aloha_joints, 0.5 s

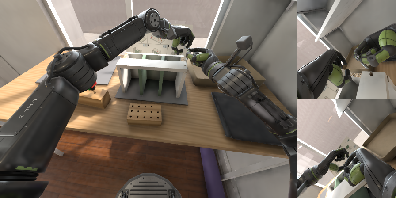R joints 48 53 -38 126 17 -52 143, 557 -161 251, 62 79 -3, 79 -62 -5, 0, tips 18 37 106, 19 53 108, 6 44 64, -10 42 58, -21 41 52. L joints 96 0 -76 50 105 -43 -20, 623 -171 226, 19 -41 -89, -40 80 -45, 7, tips 18 -31 106, 18 -63 108, 6 -44 74, -9 -40 66, -21 -39 59. Torso joints 284. Base. Head 0 47. Camera 102 -2 452, 68 0 -73, 0 -100 0
[1.680, 0.007, -1.324, 0.867, 1.826, -0.756, -0.355, 0.07, 0.018, -0.031, 0.106, 0.018, -0.063, 0.108, 0.006, -0.044, 0.074, -0.009, -0.040, 0.066, -0.021, -0.039, 0.059, 0.842, 0.918, -0.657, 2.198, 0.297, -0.913, 2.502, 0.00, 0.018, 0.037, 0.106, 0.019, 0.053, 0.108, 0.006, 0.044, 0.064, -0.010, 0.042, 0.058, -0.021, 0.041, 0.052, 0.284, 0.000, 0.000, 0.000, 0.001, 0.823]

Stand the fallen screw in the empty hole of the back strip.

[1.678, 0.008, -1.325, 0.868, 1.825, -0.754, -0.354, 0.07, 0.018, -0.032, 0.106, 0.018, -0.062, 0.108, 0.006, -0.044, 0.074, -0.010, -0.040, 0.065, -0.021, -0.039, 0.059, 0.786, 0.916, -0.676, 2.193, 0.219, -0.874, 2.538, 0.00, 0.018, 0.040, 0.105, 0.020, 0.049, 0.106, 0.006, 0.044, 0.064, -0.010, 0.042, 0.057, -0.021, 0.041, 0.052, 0.285, 0.000, 0.000, 0.000, -0.001, 0.822]
